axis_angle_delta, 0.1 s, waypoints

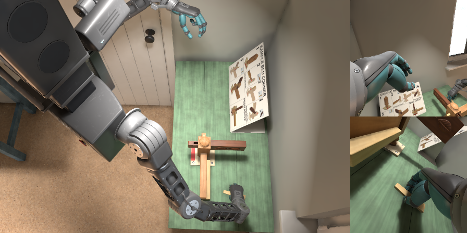R 197 -578 774, 0 0 -100, 86 51 0, 15, tips 16 35 123, 23 66 125, 6 64 124, -10 40 62. L 516 -86 1380, -29 -58 -76, -52 76 -39, 27, tips 15 -26 124, 24 -67 125, 6 -68 125, -10 -40 66. Base. Camera -115 -539 2442, 26 26 -93, 62 -78 -4

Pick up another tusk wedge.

right position: 0.0 0.0 1.5; rotation: 0.43 0.47 0.77 0.5; gripper: 0.1; thumb: 0.1 1.0 -0.3; index: -0.1 -0.6 -0.2; middle: 0.0 -0.6 -0.2; ring: 0.0 0.0 -0.3
left position: -0.1 0.0 -0.1; gripper: 2.7; thumb: 0.0 0.0 0.0; index: 0.1 -0.1 0.1; middle: 0.0 -0.1 0.0; ring: 0.0 0.0 0.0
base: 0.0 0.0 0.0
